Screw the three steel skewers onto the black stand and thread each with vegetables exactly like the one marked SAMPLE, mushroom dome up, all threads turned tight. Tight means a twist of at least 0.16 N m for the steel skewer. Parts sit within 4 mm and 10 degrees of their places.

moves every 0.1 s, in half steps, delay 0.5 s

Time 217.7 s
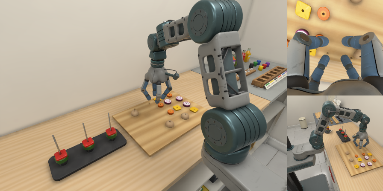C531 R515607422500600499400500491046t500467657i533500657m500533658r467500658e541515359

R513506511
hold
hold
R500512500
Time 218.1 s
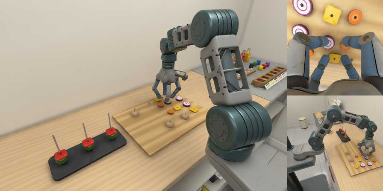C531 R529614436500600499400500498046t500467657i533500657m500533658r467500658e547521371

R498526499
R497532501
R499530502
R500526500
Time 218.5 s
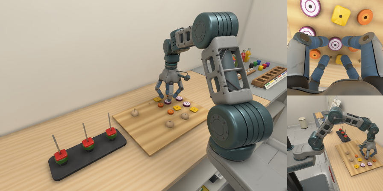C531 R532615438500600500400500499046t500467657i533500657m500533658r467500658e548522374

R501518498
R501510498
Rt500510500i490500500m500490500r510500500
Rt500503499i494500498m500494498r506500498
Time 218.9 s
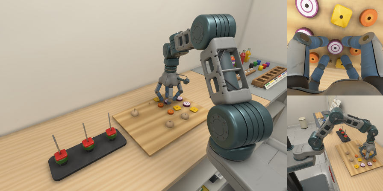C531 R531621438500600500400500499046t500467657i533500657m500533658r467500658e548524375

Rt500508497i487500495m500486495r514500495
Rt500511495i482500492m500481492r518500492
R500504500m500483493
R501494498t500509497i484500494m500484494r516500494
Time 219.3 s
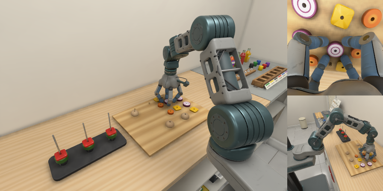C531 R532623438500600501400500499046t500468657i533500657m500533657r468500657e548525376

R501480498
R500464500
R500460500
R500468500
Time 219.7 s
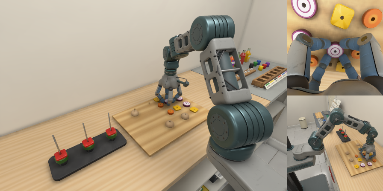C531 R531623438500600500400500499033t500474656i527500656m500526656r474500656e548525376

R500480500
R500492500
hold
hold
